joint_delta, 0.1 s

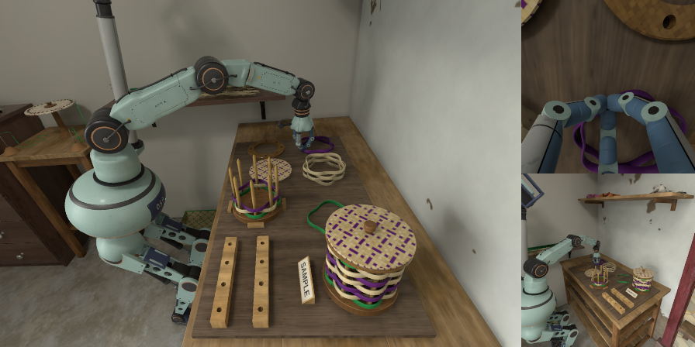R joints -21 56 48 -4 66 -45, 608 240 44, 0 1 -100, 40 92 1, 0, tips 0 -8 145, 6 2 145, -9 5 146. Torso joints 177. Base. Camera 509 -745 591, -8 82 -56, 100 3 -9

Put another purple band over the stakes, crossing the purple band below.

R500499500500501500499t500509495i487495493m514492491 B500500500
